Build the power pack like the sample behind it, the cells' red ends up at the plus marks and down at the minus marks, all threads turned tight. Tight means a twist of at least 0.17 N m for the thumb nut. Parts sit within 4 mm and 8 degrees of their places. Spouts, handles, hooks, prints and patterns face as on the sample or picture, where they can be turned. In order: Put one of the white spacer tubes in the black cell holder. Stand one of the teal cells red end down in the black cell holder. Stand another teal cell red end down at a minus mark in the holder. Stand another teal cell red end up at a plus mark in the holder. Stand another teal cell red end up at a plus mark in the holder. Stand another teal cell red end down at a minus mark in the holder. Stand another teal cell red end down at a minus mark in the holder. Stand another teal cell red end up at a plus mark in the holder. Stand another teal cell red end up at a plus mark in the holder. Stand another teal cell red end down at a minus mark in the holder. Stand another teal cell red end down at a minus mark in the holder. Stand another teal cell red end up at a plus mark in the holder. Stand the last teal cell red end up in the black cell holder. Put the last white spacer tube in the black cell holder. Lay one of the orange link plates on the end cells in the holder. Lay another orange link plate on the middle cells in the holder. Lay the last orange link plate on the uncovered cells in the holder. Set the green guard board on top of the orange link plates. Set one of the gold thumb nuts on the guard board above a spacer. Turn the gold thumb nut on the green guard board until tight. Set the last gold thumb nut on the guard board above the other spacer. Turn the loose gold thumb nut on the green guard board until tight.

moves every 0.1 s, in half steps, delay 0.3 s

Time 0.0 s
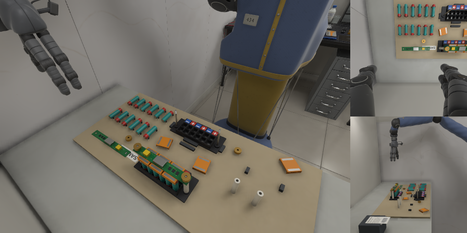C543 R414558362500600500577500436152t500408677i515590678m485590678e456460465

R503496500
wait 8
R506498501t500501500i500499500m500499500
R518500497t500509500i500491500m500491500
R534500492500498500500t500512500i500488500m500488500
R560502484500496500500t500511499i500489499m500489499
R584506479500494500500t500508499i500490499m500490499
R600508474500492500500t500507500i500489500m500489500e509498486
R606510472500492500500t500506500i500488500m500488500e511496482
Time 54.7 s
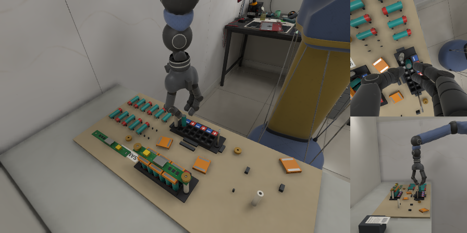C543 R502607375505600504587494550018t500479677i515520678m485519678e503489475

R466484532500490500500t500477500i500523500m500524500
R447496546498484501500i500517500e498504538
R432508557498480501500e499506546
R427516563498480501500e499512543
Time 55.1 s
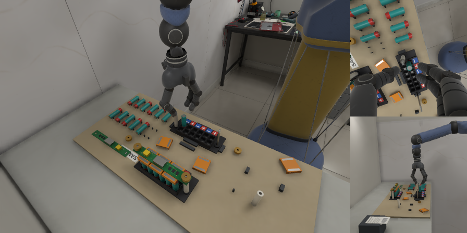C543 R499604378505600504585494552050t500462677i515535679m485535678e503489477

R425518564498478501500e500516547
R424518563498478501500e500516544
R426516561497478502500e501516539
R427516563498478504500e501514536
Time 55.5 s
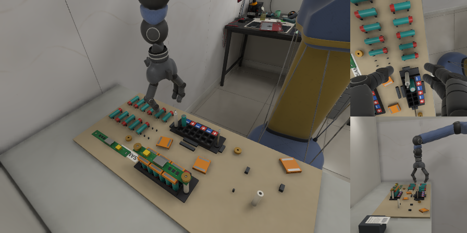C543 R484607390504600504576494564074t500451677i515548678m485548678e503490487

R427516566500478503500e501514529
R424516563500478503500e501514522
R424518563500480503500e501512519
R425518564498480504500e501512519
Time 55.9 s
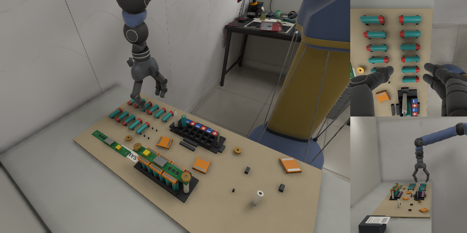C543 R467611404503600503564496576074t500451677i515548678m485548678e503493497

R429516559498478504500
R438518555500482503500
R452518543500486503500
R470514527500490503500
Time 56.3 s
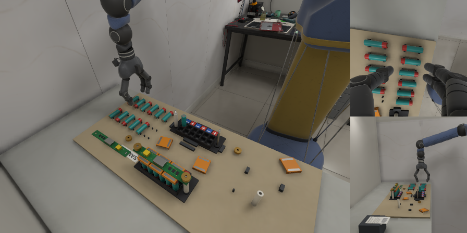C543 R450616418502600502551497586075t500451677i515548678m485548678e504495502

R488508514
R498500504
R501496502
hold
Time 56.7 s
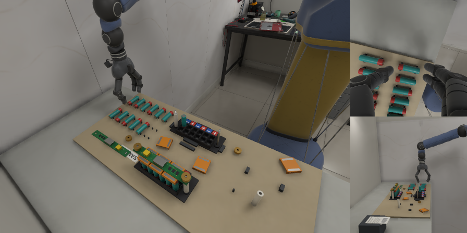C543 R441620426501600502542498591075t500451677i515548678m485548678e504497504

R503496500500500500500
hold
hold
hold
R504504502
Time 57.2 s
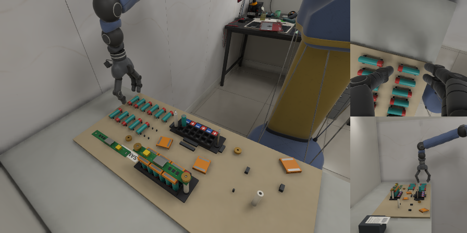C543 R440620426501600502542498591075t500451677i515548678m485548678e504497504

R507512502500502500500
R507520502
R506522501500502500500
R506518501
R503510500
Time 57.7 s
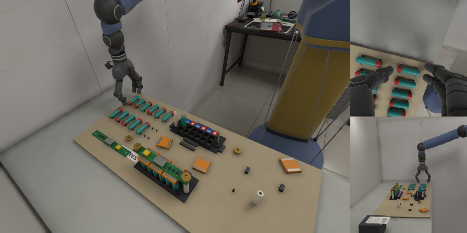C543 R441623426501600502543498590075t500451677i515548678m485548678e504498504

R503502500
Rt500499500
hold
Rt500499500
